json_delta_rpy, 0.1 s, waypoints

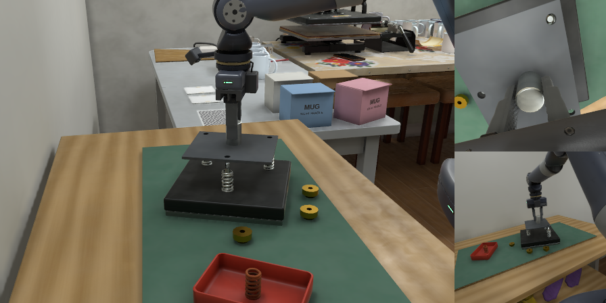R 611 143 145, -1 -1 -100, 0 -100 1, 30. Base. Camera 465 999 444, 17 -91 -37, -98 -18 0

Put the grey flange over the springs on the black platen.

{"arm": {"position": {"x": 2.0, "y": 0.6, "z": -6.1}, "rotation": {"roll": 0.1, "pitch": -0.1, "yaw": 0.3}, "grip": 0.00}, "base": {"forward": 0.4, "left": 0.2, "turn_left": 0.0}}
